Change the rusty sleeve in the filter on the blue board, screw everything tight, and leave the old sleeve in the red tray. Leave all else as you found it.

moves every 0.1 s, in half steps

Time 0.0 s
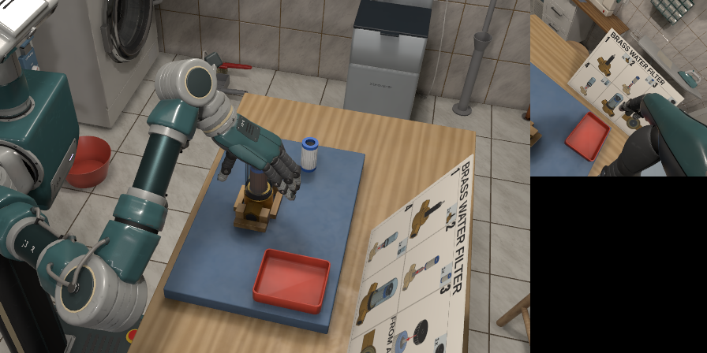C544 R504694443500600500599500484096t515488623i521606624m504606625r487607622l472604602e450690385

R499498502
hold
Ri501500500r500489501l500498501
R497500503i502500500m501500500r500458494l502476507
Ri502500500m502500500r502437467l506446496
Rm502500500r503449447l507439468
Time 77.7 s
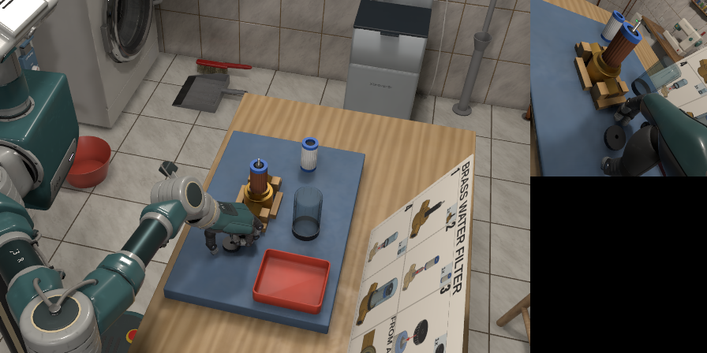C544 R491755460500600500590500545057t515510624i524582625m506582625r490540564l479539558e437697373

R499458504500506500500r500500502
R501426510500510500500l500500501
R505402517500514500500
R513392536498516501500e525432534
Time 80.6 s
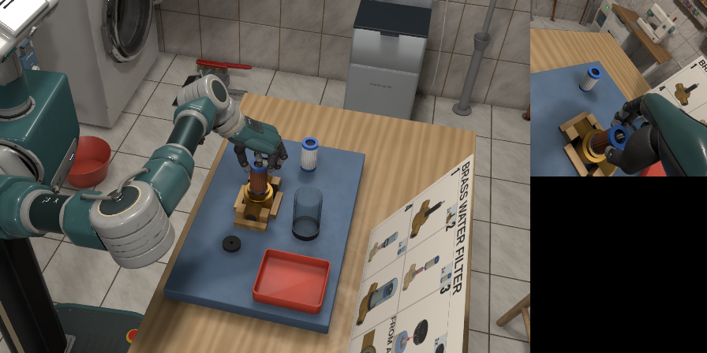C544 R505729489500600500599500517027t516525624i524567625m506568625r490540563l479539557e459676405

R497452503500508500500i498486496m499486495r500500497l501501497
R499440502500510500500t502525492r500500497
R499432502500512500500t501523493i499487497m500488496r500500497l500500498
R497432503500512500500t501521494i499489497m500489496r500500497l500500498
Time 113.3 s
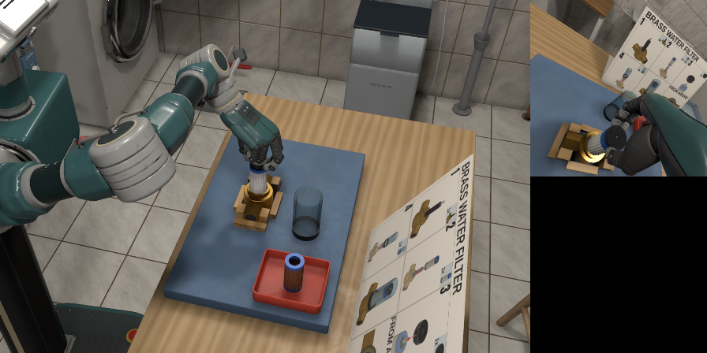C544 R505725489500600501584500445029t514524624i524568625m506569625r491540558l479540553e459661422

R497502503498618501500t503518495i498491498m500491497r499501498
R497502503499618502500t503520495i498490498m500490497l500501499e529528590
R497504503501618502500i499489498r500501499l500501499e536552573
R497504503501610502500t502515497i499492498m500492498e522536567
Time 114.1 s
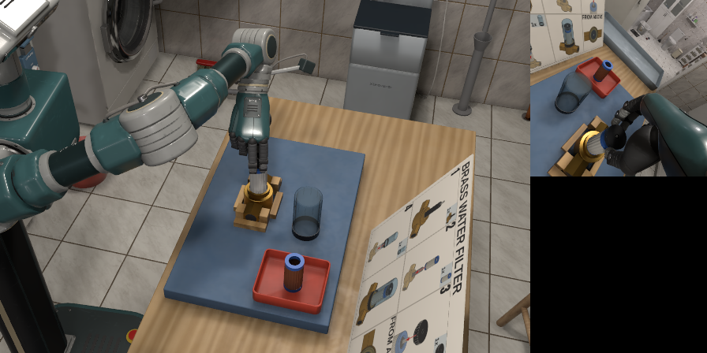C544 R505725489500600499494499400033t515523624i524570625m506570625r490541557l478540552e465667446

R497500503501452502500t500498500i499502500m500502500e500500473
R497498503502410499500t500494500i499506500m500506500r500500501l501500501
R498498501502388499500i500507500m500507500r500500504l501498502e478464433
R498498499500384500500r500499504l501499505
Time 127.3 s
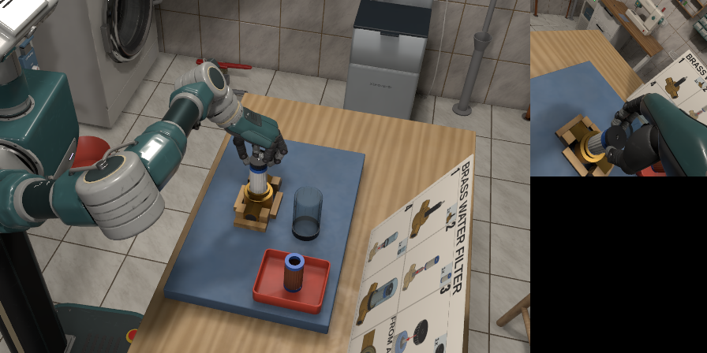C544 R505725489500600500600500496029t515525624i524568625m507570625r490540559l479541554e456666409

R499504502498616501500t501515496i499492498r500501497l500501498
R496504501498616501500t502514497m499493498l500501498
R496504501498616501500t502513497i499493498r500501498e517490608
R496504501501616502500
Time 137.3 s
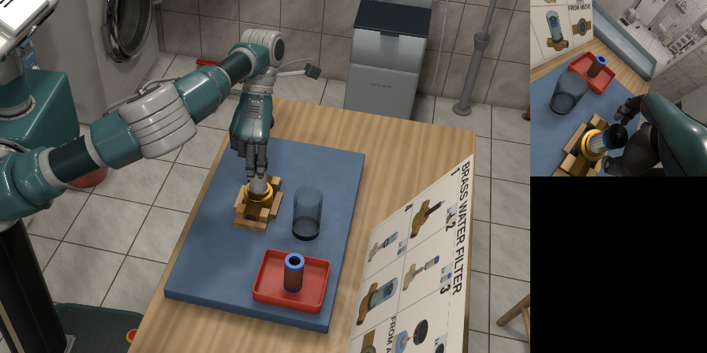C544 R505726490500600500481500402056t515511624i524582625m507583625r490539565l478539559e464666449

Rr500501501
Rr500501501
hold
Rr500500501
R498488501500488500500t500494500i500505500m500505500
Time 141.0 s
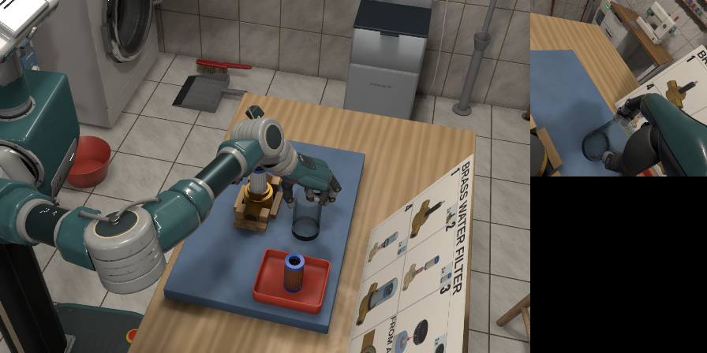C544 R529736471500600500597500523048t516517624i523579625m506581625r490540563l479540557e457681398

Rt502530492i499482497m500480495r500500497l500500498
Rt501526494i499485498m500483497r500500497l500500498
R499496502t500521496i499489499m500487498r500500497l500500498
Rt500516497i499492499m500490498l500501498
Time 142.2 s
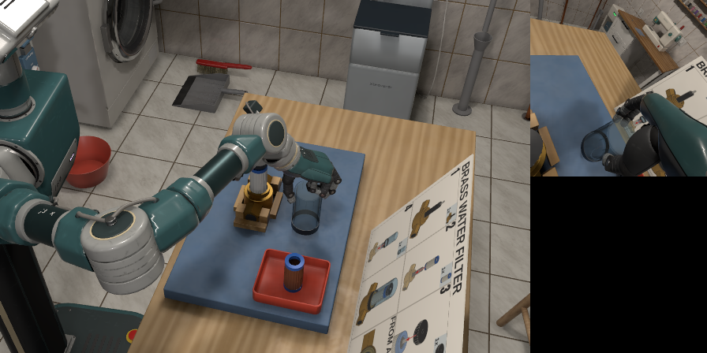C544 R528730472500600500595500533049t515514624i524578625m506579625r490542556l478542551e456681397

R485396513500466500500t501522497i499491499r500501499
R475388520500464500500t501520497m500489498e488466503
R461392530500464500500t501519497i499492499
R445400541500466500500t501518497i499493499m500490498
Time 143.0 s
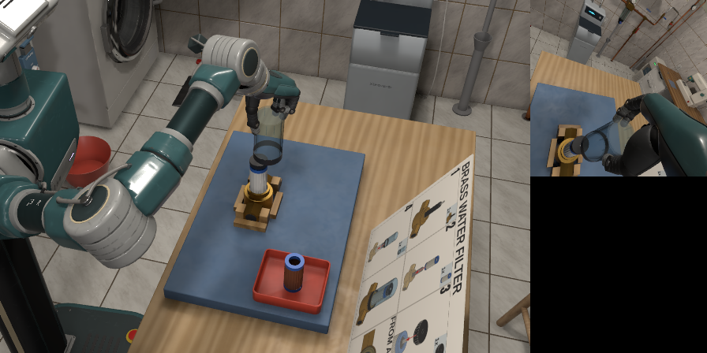C544 R507697487500600500568500574050t515514624i524578625m507579625r490543556l478542551e453670400

R464518527500484500500t501519497e502506499
R485518513500492500500
R495510506i499492499
R499504502
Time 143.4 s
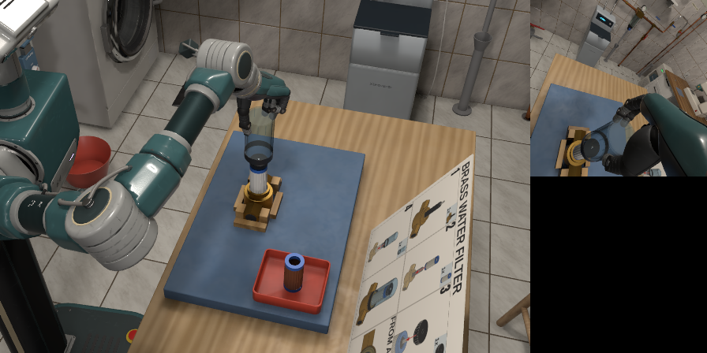C544 R505701490500600500563500577049t515514624i524578625m507579625r490543556l478542551e454671400

hold
hold
R498510501
R498526501
R498546501
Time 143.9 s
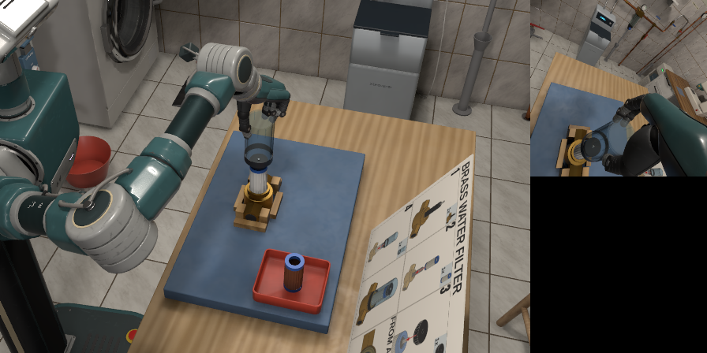C544 R505703489500600500564500577049t515514624i524578625m507579625r490543556l478542551e454672399

R499560502
R499568502
R497566503
R496552501e502518493
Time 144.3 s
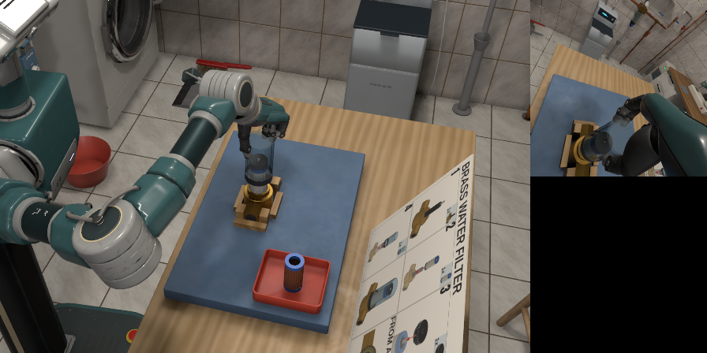C544 R505716489500600500564500577049t515514624i524578625m507579625r490543556l478542551e455678397

R498538501
R499524502
R499516502
R499508502
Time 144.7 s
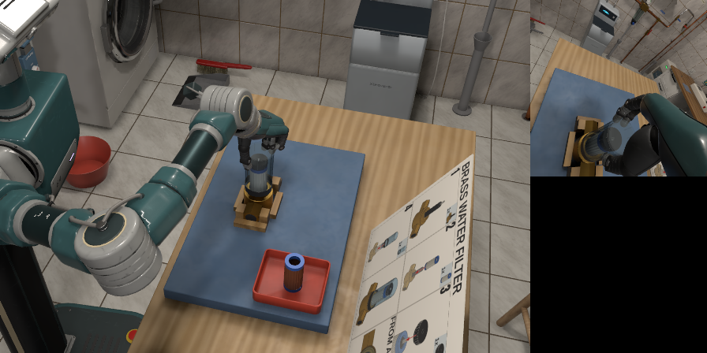C544 R505723489500600500564500577049t515514624i524578625m507579625r490543556l478542551e455680396

R497504503
hold
hold
hold
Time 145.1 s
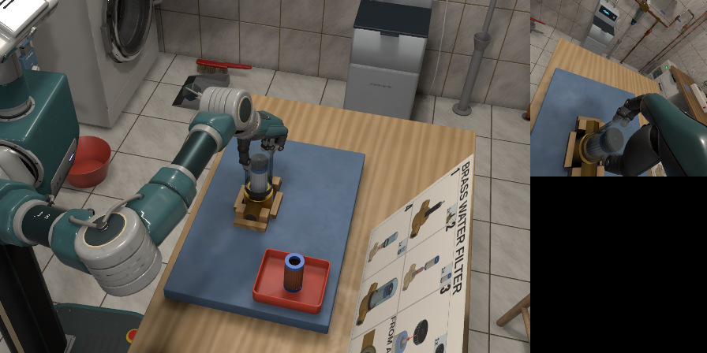C544 R504723489500600500563500577049t515514624i524578625m507579625r490543556l478542551e456680396

R500502500498538501500t501516498i499494499m500491498
R499504502498574501500t501513498i499495499m500492498
R497504503500594500500t500512499
R499504502500602500500t500511499i499496500m499493499
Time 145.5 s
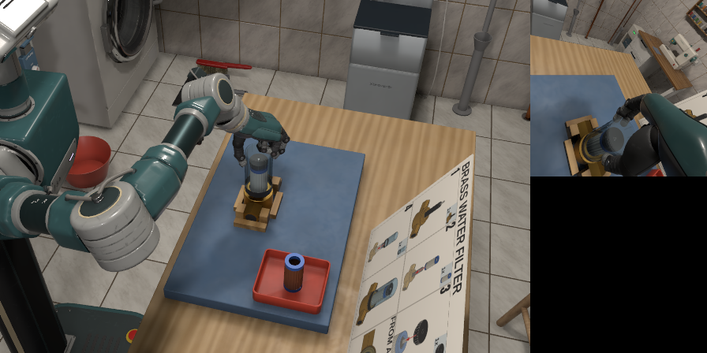C544 R505723489500600500593500536050t515514624i524578625m507580625r490543556l478542551e455672400

R498504501498606501500t500512499i499495500m499492499
R496506501498610501500t500514499i499494500m500491499
R496506501498612501500t500514498i499493499m500491498e519458605
R496506501499612502500
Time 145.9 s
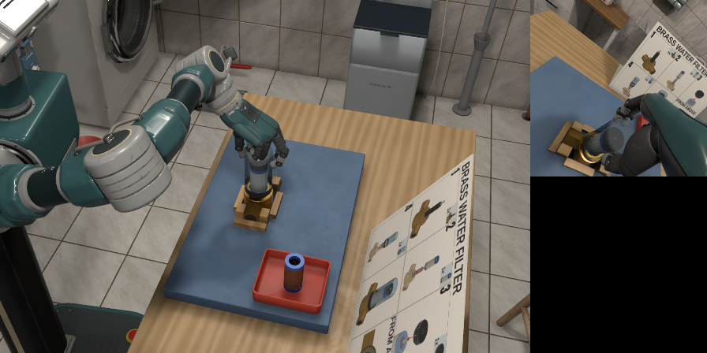C544 R505723489501600500591500459050t516514624i524578625m507580625r490543556l478542551e458662418

R496506501499612502500
R496506501499612502500
R494506502499612502500e529532585
R494506502499612502500e534550571
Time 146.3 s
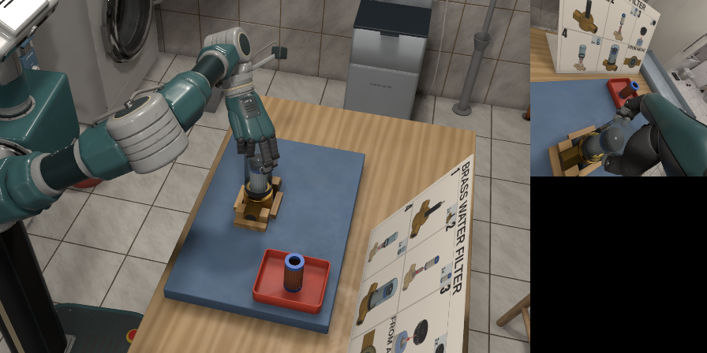C544 R505723489501600500534500406050t516514624i524578625m507579625r490543556l478542551e462662437

R494508502499612502500e515526573
R492508502501612502500e496496576
R493506504501588502500t500508500i500497500m500496500e489488562
R493506506501546502500t500501500i500501500m500500501e494496535
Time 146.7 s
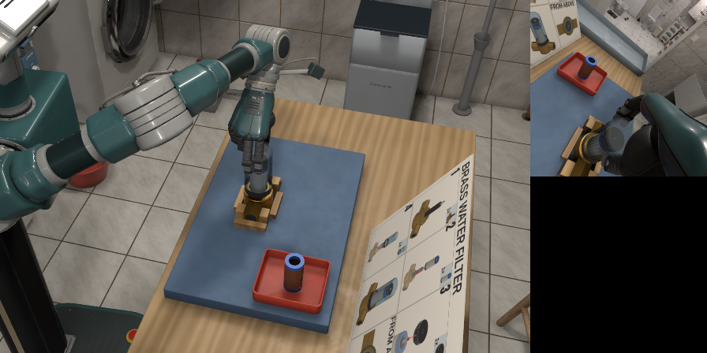C544 R505723489501600499466499406051t516513624i524578625m507579625r490543556l478542551e463663451

R495506504t500499500i500501500m500501500
R495504504t499499500i500502500m500502500
R497500503502474501500t499498500i500502500m500502500e506506486
R497500503501432502500t499498500i500503500m500503500e514518456
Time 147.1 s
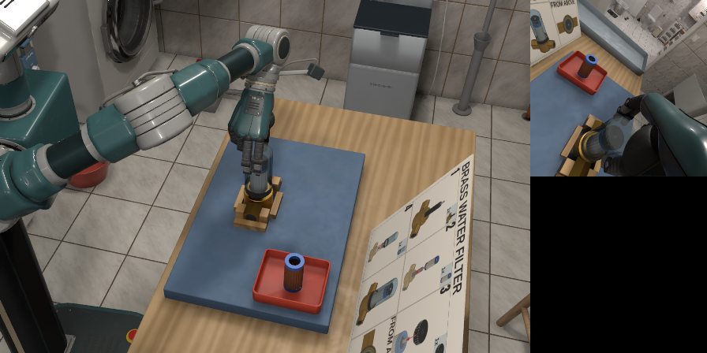C544 R505724489500600499477499403056t516511624i524581625m507582625r490543556l478542551e463663451

R498498501501400502500t500493500i499508500m500507500r500498504l501498502e516522433
R498498501502390499500t500494500i499508500m500505500r500499504l500499503
R498498501502390499500t500496500i499505500r500498507l501498505e480468433
R496498501499390498500i500501500l500499504
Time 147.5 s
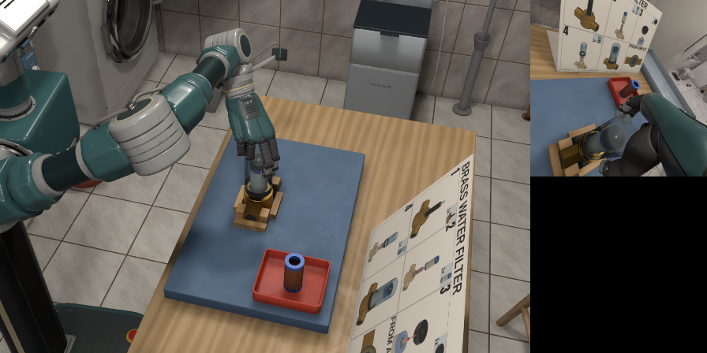C544 R505724489500600500552500415068t515505624i523589625m507587625r490541561l479540555e463663437

R496498501499390498500r500500504
R498498501500390500500r500500502l500500502e489518399
R500498500500390500500i500499500r500500502
R500500500500390500500l500500502
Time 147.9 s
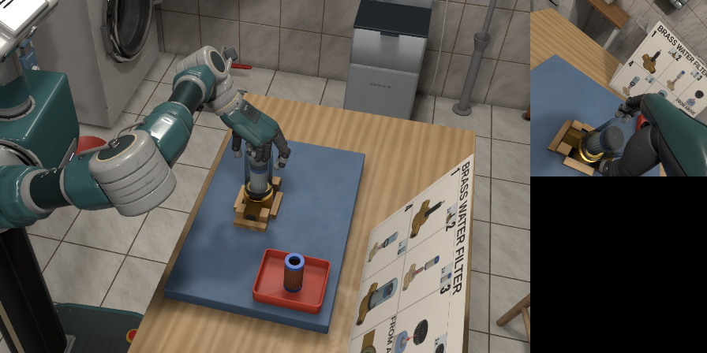C544 R505724489500600499598500478068t515505624i524588625m507587625r490541565l478540558e459664418

R498500501500390500500r500500502
R498498501502390501500
R499498502502392501500t500506500i500494500m499495500l501500501
R501500502502398499500t500511500
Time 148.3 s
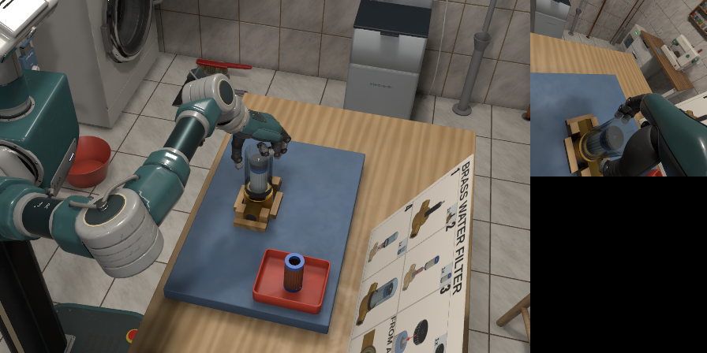C544 R504724489500600499584501554062t515508624i524585625m506585625r490541566l479539559e456675400

R501500502502414499500t500505500i500495500m500495500
R501500502502452501500t500504500i500495500m500495500
R501500502502484501500t500503500i500495500m500495500
Rt500510499i500495500m500496499r500500499l500500499
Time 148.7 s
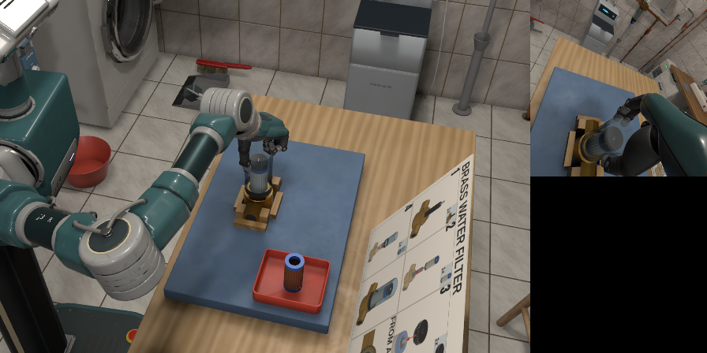C544 R505724489500600500564500577052t516512624i524580625m506580625r490541566l479539560e456683396

Rt501526496i499489499m500490498r500500497l500500497
Rt502537490i499484497m500485495
Rt502533492i499485498m500486496r500500497l501500497
Rt502530493i499484498m500485497r500500497l501501498
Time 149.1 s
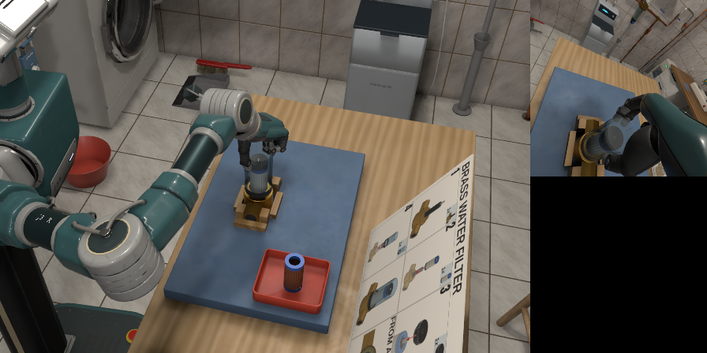C544 R505724489500600500564500577049t516515624i524579625m507580625r490541563l479540556e456683396

R499502504t501525495i499487499m500488498l501501498
Rt500519497i499490499m499490499r500500497l500500498
Rt500514498i499493499m499493499l500500498
Rt500510499i499495499m500495499r500500497l500500498
Rt500507499i499497499m500497499l500501498
R499502502498528501500r500501498
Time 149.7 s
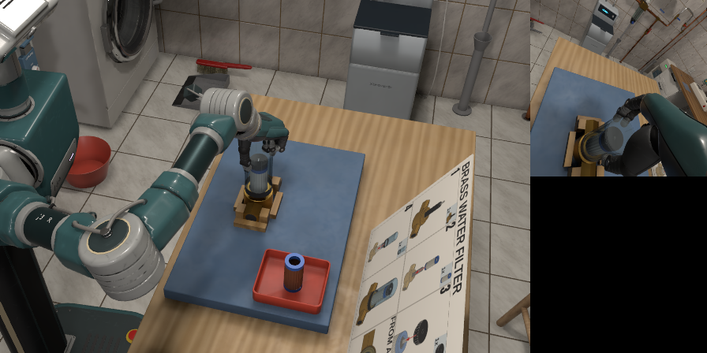C544 R505724489500600500564500577051t515513625i524579625m506580625r490540559l479541553e456683396

R497504503498564501500t500511499i499496500m500496499e492450515
R497504503500592500500t501516498i499493500m500493499r500502499
R497504503500604500500t502522496i499490499m500490498
R499504502498610501500r499501499
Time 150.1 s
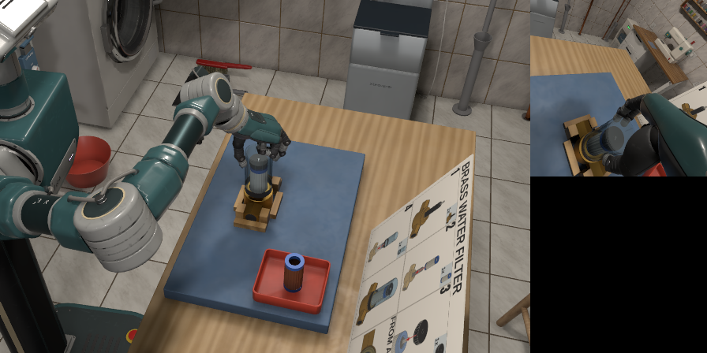C544 R505724489499600500596500529050t514515624i524579625m506580625r490542557l479541552e456672403

R499506502498612501500t503519497m500490498r499501499l500501499
R499506502498612501500t503517498i499491499m500491499
R499506502498612501500t503516498i499492499m500492499
R499506502498614501500i499493499r500500499e519484605
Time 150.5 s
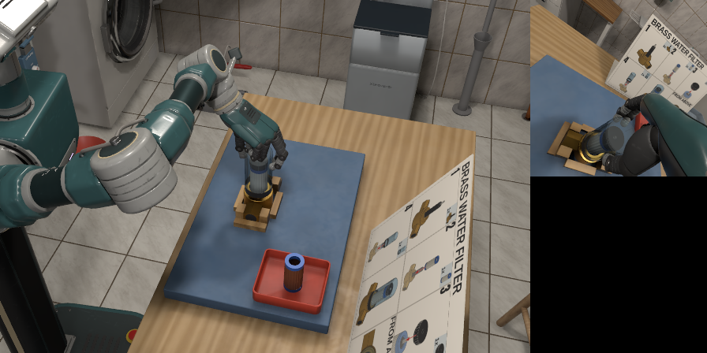C544 R505724489500600501588500452050t515514624i524579625m506580625r490543556l478542551e460664422

R497506503498614501500t502515498m500493499e514490602
R497506503499612502500e520516590
R497506503499612502500e528542573
R496508501499612502500e515526571
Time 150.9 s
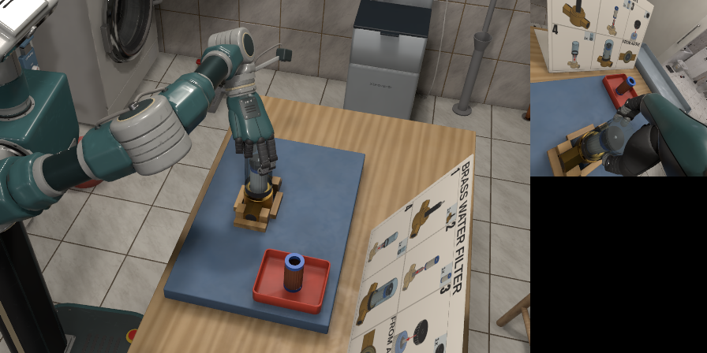C544 R505724489501600500526500403050t515514624i524579625m506580625r490543556l478542551e464666440

R496508501499612502500e496494576
R497506503500592500500t501509500i500496500m500496500e488484564
R497506503500552500500t500501500i500499500m500499500
Rt500499500i500501500m500501500
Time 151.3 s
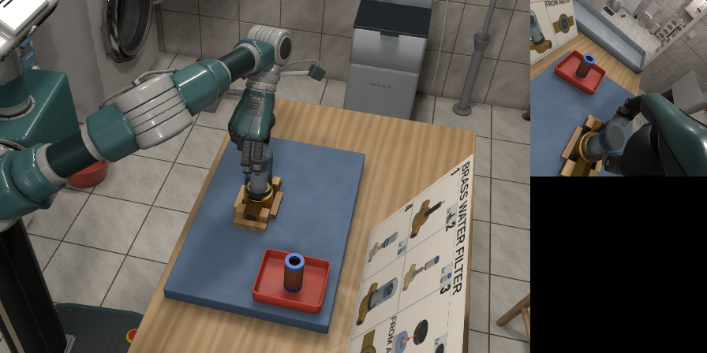C544 R505724489501600499465499406051t515514624i524579625m507580625r490543556l478542551e463664452

R497504503t500499500i500502500m500502500
R497500503501478502500t500498500i500502500m500502500e501502489
R496500501501436502500t500498500i500503500m500503500e511512459
R496500501502404499500t500493500i499507500m500507500r500499502l500499501e516520433
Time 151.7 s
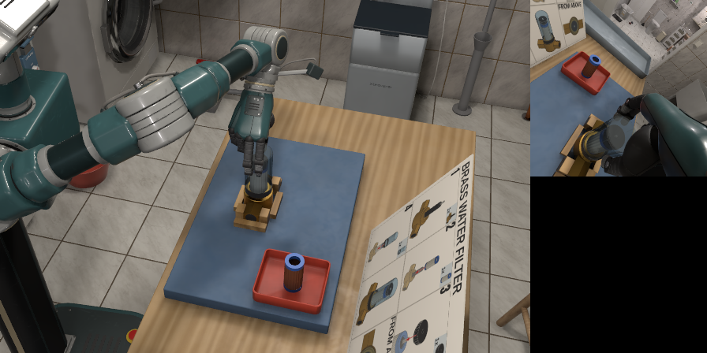C544 R505725489499600499484499401056t515511624i524582625m507583625r490543556l478542551e464665449

R498498501502392499500m500505500r500498506l501498505
R498496501500390500500i500504500r500499505l500499503e483472434
R498496501499388498500r500499503l501498505
R496498501500388500500r500500502l500499504
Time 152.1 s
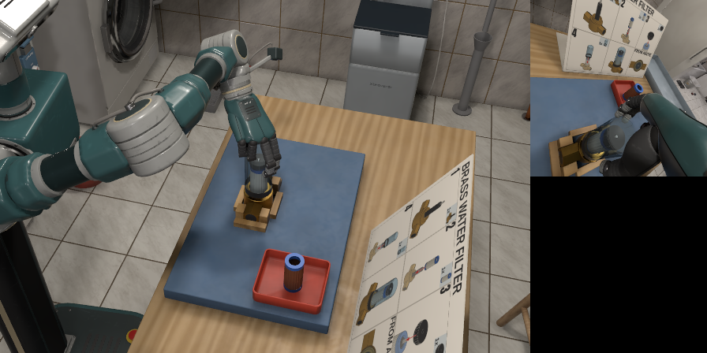C544 R505724489500600500559500419068t515505624i524588625m507588625r490541561l478540555e462662434

R498500501500390500500r500500502
R500500500500390500500r500500502
R498500501502390499500r500500502l501500501
R498498501502390499500r500500502l501500501
